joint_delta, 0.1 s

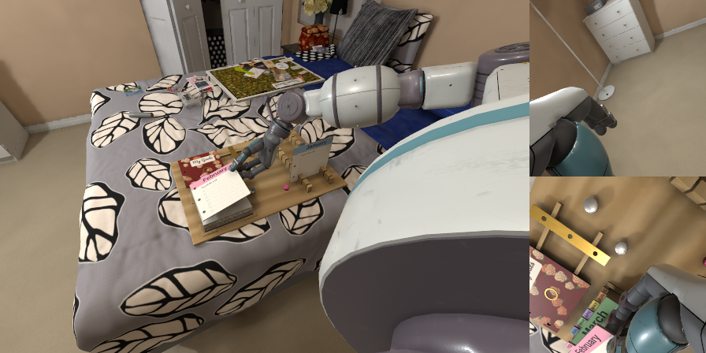R joints -46 77 57 112 115 -49 117, 547 -490 795, 52 81 -27, -16 -22 -96, 0, tips 22 48 153, 34 66 154, 10 66 153. L joints 91 44 -23 104 50 -104 27, 788 338 1074, 0 0 -100, -100 0 0, 119, tips 22 14 152, 30 -130 154, 6 -130 154. Torso joints 346. Base. Head -60 45. Camera 202 -70 1298, 35 -61 -71, -87 -50 0

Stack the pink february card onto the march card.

R500503491496503508493500t502516494i499492497m499492496 B500500500 E501500
